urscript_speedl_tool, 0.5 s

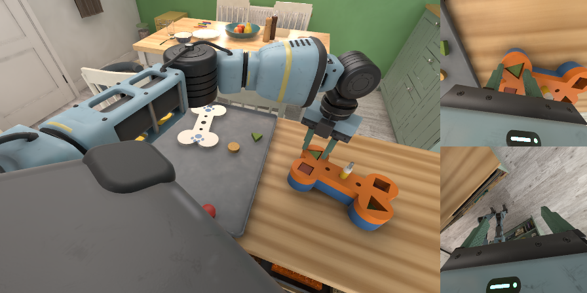R 454 232 -141, 0 100 1, 70 0 -72, 110. L 255 391 369, 0 100 0, 77 0 -64, 41. Base. Head 46 46. Camera 463, 0 72 70, 100 0 0

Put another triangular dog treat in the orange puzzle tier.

speedl(in_tool([0.000, 0.000, 0.000, 0.00, 0.00, 0.00]), a=5) # right
rq_move(0) # right
speedl(in_tool([-0.005, -0.060, -0.032, 0.00, 0.00, -0.06]), a=5) # left
rq_move(159) # left
set_base([0.000, 0.000, 0.000])
set_head([0.00, 0.00])
